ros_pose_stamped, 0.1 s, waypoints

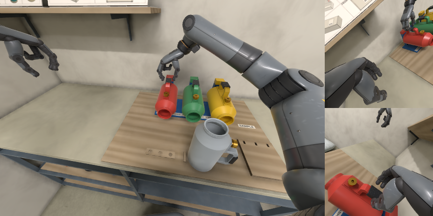R 653 -82 234, -1 1 -100, 22 97 1, 39, tips 16 19 123, 26 74 125, 6 75 124, -13 40 66. L 540 364 338, 0 0 -100, -91 42 0, 39, tips 17 -19 123, 26 -74 124, 6 -75 124, -13 -40 67. Base. Head -5 41. Camera 134 -7 488, 75 -6 -66, -9 -100 0
right_pose: {position: {x: 0.6526, y: -0.0823, z: 0.2335}, orientation: {x: -0.113, y: -0.994, z: -0.004, w: 0.006}}
right_gripper: {position: 0.0391}
right_thumb: {thumb_x: 0.0165, thumb_y: 0.0188, thumb_z: 0.1231}
right_index: {index_x: 0.0260, index_y: 0.0743, index_z: 0.1246}
right_middle: {middle_x: 0.0056, middle_y: 0.0745, middle_z: 0.1245}
right_ring: {ring_x: -0.0131, ring_y: 0.0404, ring_z: 0.0663}
left_pose: {position: {x: 0.5401, y: 0.3645, z: 0.3380}, orientation: {x: 0.537, y: -0.844, z: 0.000, w: 0.001}}
left_gripper: {position: 0.0391}
left_thumb: {thumb_x: 0.0165, thumb_y: -0.0189, thumb_z: 0.1231}
left_index: {index_x: 0.0260, index_y: -0.0744, index_z: 0.1243}
left_middle: {middle_x: 0.0056, middle_y: -0.0746, middle_z: 0.1242}
left_ring: {ring_x: -0.0131, ring_y: -0.0403, ring_z: 0.0667}
base: {forward: 0.0000, left: 0.0000, turn_left: 0.000}
head: {pan: -0.086, tilt: 0.721}

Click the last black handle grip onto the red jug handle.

right_pose: {position: {x: 0.6528, y: -0.0822, z: 0.2463}, orientation: {x: -0.109, y: -0.994, z: 0.003, w: 0.003}}
right_gripper: {position: 0.0396}
right_thumb: {thumb_x: 0.0167, thumb_y: 0.0189, thumb_z: 0.1229}
right_index: {index_x: 0.0264, index_y: 0.0751, index_z: 0.1245}
right_middle: {middle_x: 0.0056, middle_y: 0.0746, middle_z: 0.1244}
right_ring: {ring_x: -0.0133, ring_y: 0.0402, ring_z: 0.0657}
left_pose: {position: {x: 0.5397, y: 0.3647, z: 0.3387}, orientation: {x: 0.532, y: -0.847, z: -0.002, w: -0.001}}
left_gripper: {position: 0.0392}
left_thumb: {thumb_x: 0.0167, thumb_y: -0.0181, thumb_z: 0.1229}
left_index: {index_x: 0.0257, index_y: -0.0753, index_z: 0.1243}
left_middle: {middle_x: 0.0056, middle_y: -0.0744, middle_z: 0.1242}
left_ring: {ring_x: -0.0133, ring_y: -0.0404, ring_z: 0.0659}
head: {pan: -0.068, tilt: 0.723}
